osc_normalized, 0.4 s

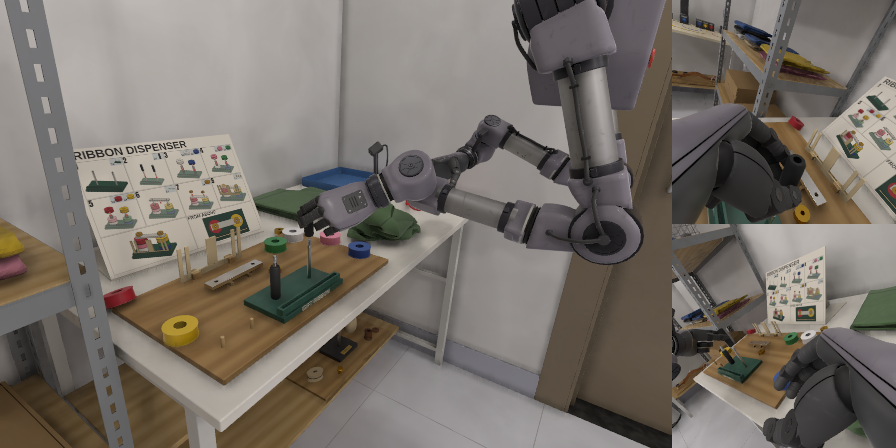R 271 -42 175, -30 82 -50, 94 34 0, 29, tips 15 25 125, 22 69 126, 5 69 125, -13 70 122, -33 70 109. L 397 341 167, 79 -14 -59, -18 -98 -1, 15, tips 15 -33 125, 22 -63 126, 5 -61 125, -12 -42 58, -28 -39 52. Base. Camera -67 932 437, 52 -77 -35, -82 -57 3

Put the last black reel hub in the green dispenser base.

[0.000, 0.000, 0.000, 0.000, 0.000, 0.000, 0.39, 0.000, 0.000, 0.000, 0.000, 0.000, 0.000, 0.000, 0.000, 0.000, 0.000, 0.000, 0.000, 0.000, 0.000, 0.000, -0.002, -0.016, -0.047, 0.096, 0.010, -0.001, 1.00, 0.000, 0.000, 0.000, 0.000, 0.000, 0.000, 0.000, 0.000, 0.000, 0.000, 0.000, 0.000, 0.000, 0.000, 0.000, 0.000, 0.000, 0.000]
